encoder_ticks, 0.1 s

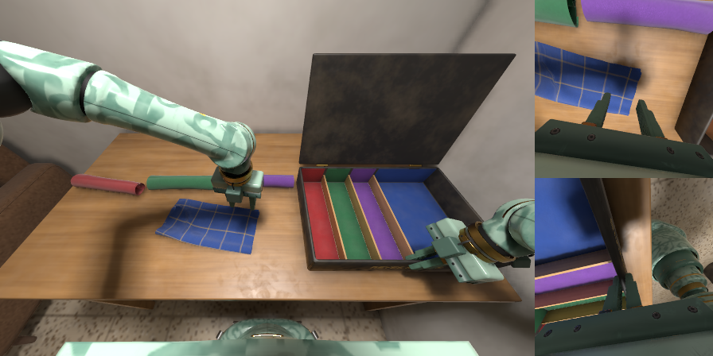R joints 105 102 -119 134 111 -75 -41, 286 -351 76, 0 33 -94, -100 1 0, 8. L joints 118 18 -121 111 118 -72 -82, 427 67 111, 1 1 -100, -15 -99 -2, 46. Torso joints 279. Base. Head 0 50. Camera 169 0 529, 64 0 -77, 0 -100 0
3247,3211,698,3571,3316,1190,1586,8,3389,2253,668,3308,3387,1225,1110,46,279,0,0,2048,2047,2617

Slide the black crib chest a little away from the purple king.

3274,3246,674,3594,3316,1164,1589,5,3390,2254,668,3311,3385,1226,1112,46,279,0,0,2048,2046,2617
